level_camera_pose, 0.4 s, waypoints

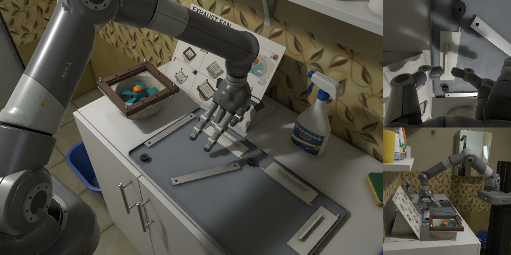R 105 749 742, -6 100 -4, -73 -7 -68, 17, tips 0 -21 158, 30 125 157, 0 19 160, -30 125 157. Camera 809, -1 71 70, 100 2 0
R526687436494600496427493432017t500500500i500500500m500500500r500500500

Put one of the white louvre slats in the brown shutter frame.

R525699434496600496427494432017i500500501r500501500
